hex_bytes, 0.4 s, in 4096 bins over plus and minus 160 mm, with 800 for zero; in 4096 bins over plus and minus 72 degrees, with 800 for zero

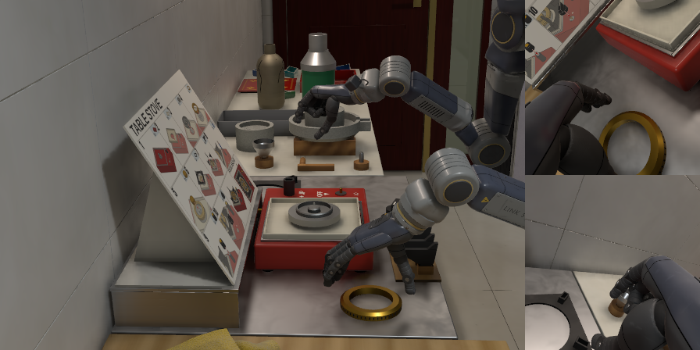R 93 443 1568, -47 87 12, -65 -44 62, 31, tips 15 15 124, 15 79 126, 6 44 74, -10 40 66, -21 39 60. L 160 565 1034, -3 100 2, 94 4 -35, 96, tips 15 18 120, 21 -107 124, 4 -112 122, -13 -112 118, -28 -109 98. Base. Camera 605, -1 34 94, 100 3 0

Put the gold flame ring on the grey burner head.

800800800800800800ACA8008008008008008008008008008008008008008008007F08058107EB7FD7FC008800800800800800800800800800800800800800800800800800800
